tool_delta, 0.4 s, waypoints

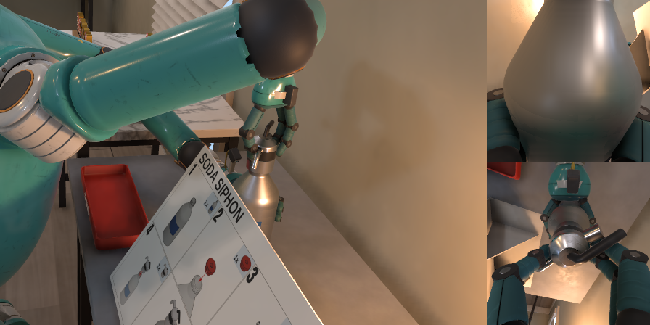R 99 404 842, 2 100 -1, 74 0 68, 45, tips 0 -31 145, 12 34 147, -12 28 147. L 116 536 822, 63 5 -78, -78 -1 -63, 66, tips 0 47 145, 12 -35 145, -12 -36 145. Base. Camera 646, 7 46 89, 99 -15 0

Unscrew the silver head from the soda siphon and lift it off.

R502500499500501504522t500489500i500512500m500515500 L500501502500498499486t500476497i500518497m500520497 B500500500
